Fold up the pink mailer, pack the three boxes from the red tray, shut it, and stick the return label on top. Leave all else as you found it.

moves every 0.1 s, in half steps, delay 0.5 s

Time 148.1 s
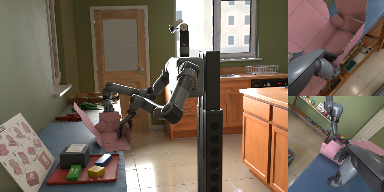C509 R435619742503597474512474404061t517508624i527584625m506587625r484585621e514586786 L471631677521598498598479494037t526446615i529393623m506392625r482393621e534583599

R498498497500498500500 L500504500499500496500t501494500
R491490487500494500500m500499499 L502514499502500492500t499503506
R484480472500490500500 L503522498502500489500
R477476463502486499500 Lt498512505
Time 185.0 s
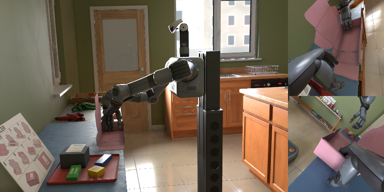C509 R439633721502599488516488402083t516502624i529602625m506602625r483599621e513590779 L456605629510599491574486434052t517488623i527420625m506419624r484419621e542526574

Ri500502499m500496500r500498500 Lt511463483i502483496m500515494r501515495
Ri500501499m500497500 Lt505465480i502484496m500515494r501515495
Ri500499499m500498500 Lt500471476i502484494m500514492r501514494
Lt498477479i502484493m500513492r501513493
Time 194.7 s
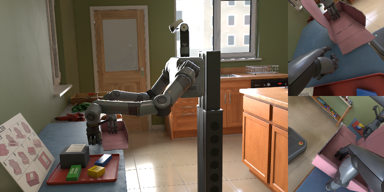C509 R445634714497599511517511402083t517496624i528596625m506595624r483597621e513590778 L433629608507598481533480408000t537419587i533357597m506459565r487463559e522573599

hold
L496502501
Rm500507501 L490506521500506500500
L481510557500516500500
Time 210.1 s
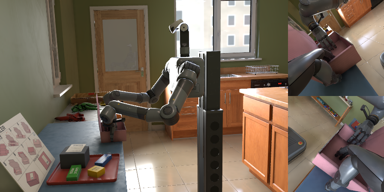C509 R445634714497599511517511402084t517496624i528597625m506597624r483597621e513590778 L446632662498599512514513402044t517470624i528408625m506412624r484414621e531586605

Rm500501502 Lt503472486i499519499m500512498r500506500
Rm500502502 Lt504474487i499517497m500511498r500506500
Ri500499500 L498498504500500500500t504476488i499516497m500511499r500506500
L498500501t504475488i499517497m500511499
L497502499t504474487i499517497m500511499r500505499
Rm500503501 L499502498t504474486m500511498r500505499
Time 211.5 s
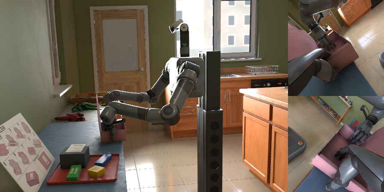C509 R445634714497599511517511402083t517496624i528596625m506595625r483597621e513590778 L447633660498599512514512402003t518449618i526429623m506429623r485427620e532586604

R499482523t500512500i499488500m500489500r501488500
R496446519t500512500i499488500r501488500
R500412507t500509500i500495500r500495500
R507404493498506501500t500504500i500496500m500495500r500495500
R512416482492512503500t499500500i500499500m500499500
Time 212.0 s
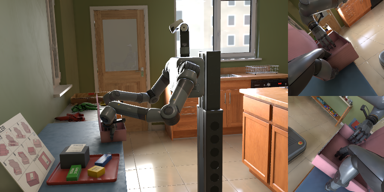C509 R445634714497599511516511402081t517498624i528595625m506596625r483597621e513590778 L447632660498599512514512402003t517448619i526429624m506429624r485428620e532586604

R518448473486518505500t500509500i499493500m500497500
R524480464483524507500t500502500i500499500 Lt504479487m500511496r500505499
R526498460481528508500t501508499i500495499m500496499
R528502459478530507500t500497500i500502500m500499500e560538488
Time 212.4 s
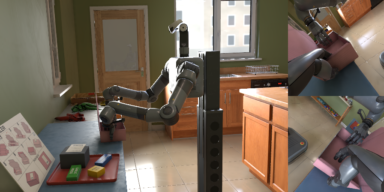C509 R444620718497599513516513402057t517511624i527583625m506585625r484585621e511587781 L446632661498599512514512402003t517448619i526428624m506428624r485428620e532586604

R528504459478530507500e565538485
R528504459480528509500e565534485
R528504459480528509500
R528504459480528509500i500501500
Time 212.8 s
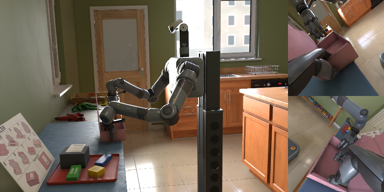C509 R448611711494600503500503400048t517515624i526579625m506582625r484581621e517592781 L446632661498599512514512402003t517448619i526428624m506429624r485428620e532586604

R530506458480528509500
R530506458481528508500 Lt504480488r500505499
R530504458481528508500
R530504458480528509500
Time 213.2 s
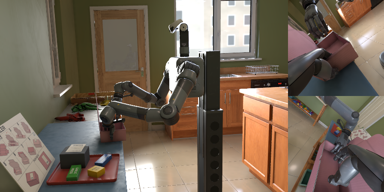C509 R454611701487599489478487403051t517513624i527580625m506581625r484581621e531599778 L446632660498599512514512402003t517448619i526428624m506429624r485429620e532586604

R530504458480528509500e584512460
R530504458480528509500e577506464
R530506458480528509500e576500465
R528506456480528509500e577494457
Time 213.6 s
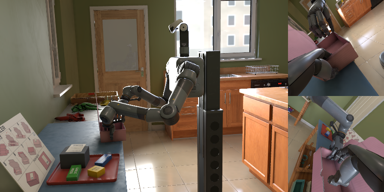C509 R460611691477595477457469415052t517513624i527581625m506581625r484581621e547604771 L446632660498599512514512402003t517448619i526428624m506429624r485429620e532586604

R523510453481528508500e572490449
R518518449482526510500e561488444
R503526452488516508500e529494454
R489532459495506503500e494500470
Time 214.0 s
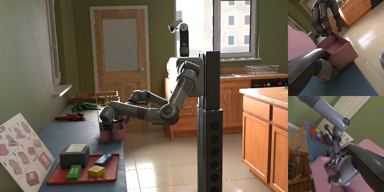C509 R465612683467589470444456430052t517513624i527581625m506581625r484581621e564606763 L446632660498599512514512402003t518448619i526428624m506429624r485429620e532586604

R486524476e484502487 Lt504481489i500514497r500505498
R493512493e491502497
Re498502501
Lt503480489i500516496m500511496
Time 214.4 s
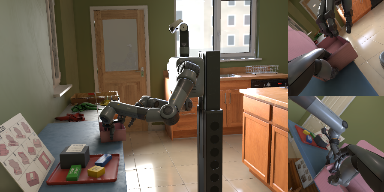C509 R470614673456583465435444449052t517513624i527581625m506581625r484581621e576604752 L446632660498599512514512402003t518448619i526428624m506429624r485429620e532586604

hold
hold
L500500500
R498500501500502500500 L503498501
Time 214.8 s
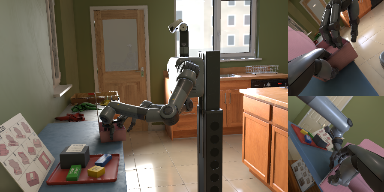C509 R467618668455582465435443450052t517513624i527581625m506581625r484581621e574605750 L446632660498599512514512402003t518448619i526428624m506429624r485430620e532586604

hold
hold
R500502500
hold
R498504504500496500500e484504526 Lt502485492i500512497m500510497r500503499
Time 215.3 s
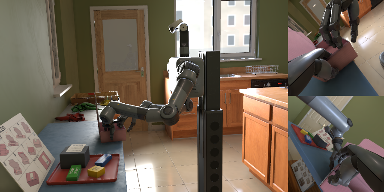C509 R467618668454582465435443450052t517513624i527581625m506581625r484581621e574604750 L446632660498599512514512402003t518448619i526428624m506429624r485430620e532586604

R496512515500488500500e452510572 Lt501491496i501509498m500508498
R493518522500484500500e442508585 Lt500495498i501506499m500506498r500502500
R494524516500490500500 Lt500496499i501505499r499501500
R499526506500496500500 Lt500497499i501503499m500504498
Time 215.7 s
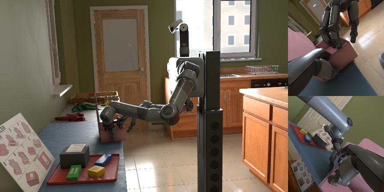C509 R467618668454582465435443451052t517513624i527581625m506581625r484581621e574604749 L447632660498599512514512402003t518448619i526428624m506429624r485430620e532586604

R502526499 Li501503500m500504499
R500532500 Li501503500r499500500
R498538501m500496500 Li501503500
R497544502m500494501 Li501503500
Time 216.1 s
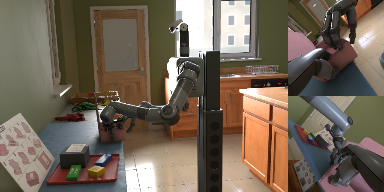C509 R466621671457582462439443445052t517513624i527581625m506581625r484581621e565606762 L446632661498599512514512402004t518449620i526428624m506430624r485430620e532586604

R496548501m500492501 Lt500496499i501502500r500500501
R494550499m500489502 Li501502500
R493548500i500498500m500487502 Lt501495498i501502499
Rm500484502 Lt502494498i501503499r500501500
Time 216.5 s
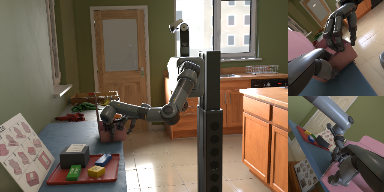C509 R467623671455580460441440446054t517513624i527581625m506586624r484581621e567605762 L447632661498599512514512402006t517451621i526428624m506430624r485430620e532586604

Ri500496500m500482502 Li501502499m499504499
Ri500495500m500480502 Li501502500r500501500
Rm500479501 Li501502500r500501500
Ri500495500m500477500 Lt502493498i501502500m499504499
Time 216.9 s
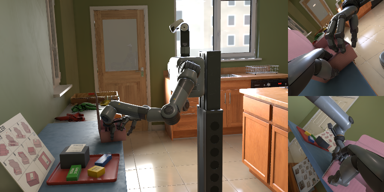C509 R467625671453578458443437447058t517512624i527584625m506590623r484581621e568605761 L447632661498599512514512402006t516452622i526428625m506430624r485430621e532586604

Rm500476500 Li501502500m499504499r500501500
R491546504i500495500m500475499 Lt503490496i501504499r500502500
R495522503m500474498 Lt505479490i500510498m499508498r500503499
R498492508m500474498 Lt507470482i499516496m500511496r500505499
R493466529m500474496 Li499516496
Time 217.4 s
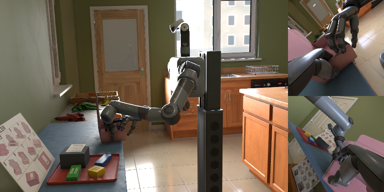C509 R467624671453577457444436447057t517512624i527583625m506589625r484581621e569605761 L447632661497599512514512402006t516452622i526428624m506430624r485431621e532586604

R486450558i500501500m500479495 Lt506471483i499517496m500512496
R476440579501504494500i500503500m500505500 Lt506472483i499518495r500505499
R472450590497508492500m500515502 L499504498i499518495
R469464594492516488500m500517502 L494504487i499518495r500505499
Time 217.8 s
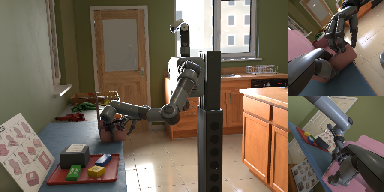C509 R467623671454579459442438447053t517512624i526579625m506585627r484581621e568605763 L447632661498599512514512402004t517450622i526429624m506430624r485432621e532586604

R470476598490522485500 L488504472500498500500
R471488600488526482500m500505500 L480504453499496498500
R470494598488528482500 L477502441
R470496598486528480500m500501500 L472504434500496500500
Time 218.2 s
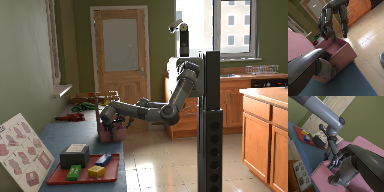C509 R464613685457582461438442447044t517512624i527580625m506567624r484581621e562603777 L447632661498599512514512402003t517449621i526428624m506430624r486432621e532586604

R470496598486528480500 L471504433
R472496597488530482500 L472502434500496500500
R472496597488530482500 L472502434
R472494597486530480500 L471502433497496499500
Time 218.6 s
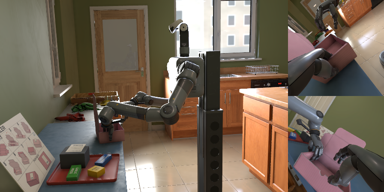C509 R458608706461583461424447463051t517512624i527581625m506580625r484581621e566600784 L444632654498599512515512402003t517449621i526428624m506430624r486432621e530584603

R473494591488528482500 L473502436
R481498561492518488500 L478502447
L483502461500498500500
R499500503 L490502478
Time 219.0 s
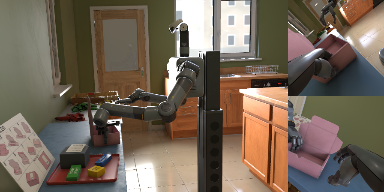C509 R451607727465585460411456485051t517512624i527581625m506581625r484581621e568598787 L438632640498599513517513402003t517449621i526428624m506430624r486432621e527580602

hold
hold
Lt507472483i500517495m499513495r500506498
Lt505477487i500514496m499510496r500504499
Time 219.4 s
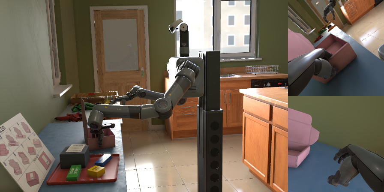C509 R447607743468585458406466503052t517512624i527581625m506581625r484581621e567597789 L433632628498599512518512402003t517449621i526428624m506430624r486432621e522576602

Lt502491496i500505499m500504499r500502500
Lt500501500i500499500m500499500r500499500
Lt500501500i500499500m500499500r500499500
Lt500501500i500498500m500498500r500498500
Lt500502500i500498500m500498500r500497500
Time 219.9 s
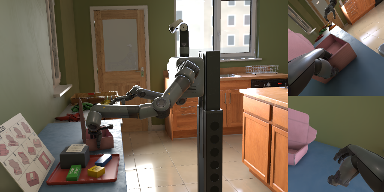C509 R447606743468585459406466503052t517512624i527581625m506581625r484581621e567597789 L432632626498599512519512403003t517449621i526428624m506430624r486432621e521576602

Lt500507500i500495500m500495500r500495500
Lt500523501i501490500m500490500r499490500
R500500500 L500500500t500530501i501486500m500486500r499487500
Lt500530501i502484500m500483500r499485500
Lt500525501i502483500m500483500r498483500
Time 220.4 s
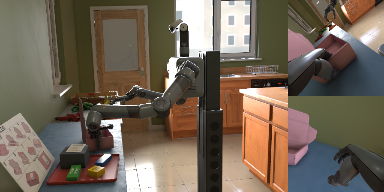C509 R447607743468585459406466503052t517512624i527581625m506581625r484581621e567597789 L432632626498599512519512403008t517452622i526426624m506428624r485430621e521576602

Lt500521501i501487500m500483500r499486500
Lt500520500m500486500r498483500
Li501495499
Lr500495500
